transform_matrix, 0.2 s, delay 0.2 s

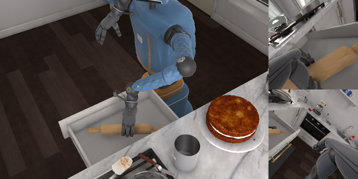R 423 27 365, 1 0 -100, 100 -1 1, 96, tips 17 -13 122, 29 106 123, 6 107 125, -18 107 121. L 561 407 66, 11 -1 -99, -56 -83 -5, 49, tips 17 -12 124, 26 -78 125, 6 -78 124, -15 -79 121. Camera 961 1183 1291, -35 -59 -73, -85 53 -2
right matrix: 0.005 1.000 0.009 0.423 1.000 -0.005 -0.004 0.027 -0.004 0.009 -1.000 0.365; gripper: 0.096; thumb: 0.017 -0.013 0.122; index: 0.029 0.106 0.123; middle: 0.006 0.107 0.125; ring: -0.018 0.107 0.121
left matrix: 0.823 -0.557 0.110 0.561 -0.559 -0.829 -0.013 0.407 0.098 -0.050 -0.994 0.066; gripper: 0.049; thumb: 0.017 -0.012 0.124; index: 0.026 -0.078 0.125; middle: 0.006 -0.078 0.124; ring: -0.015 -0.079 0.121

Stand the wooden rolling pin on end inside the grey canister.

right matrix: 0.005 1.000 0.008 0.423 1.000 -0.004 -0.004 0.027 -0.004 0.008 -1.000 0.365
left matrix: 0.824 -0.565 -0.034 0.562 -0.561 -0.823 0.087 0.405 -0.077 -0.053 -0.996 0.143; gripper: 0.034; thumb: 0.020 -0.044 0.116; index: 0.025 -0.060 0.121; middle: 0.006 -0.069 0.122; ring: -0.015 -0.074 0.120
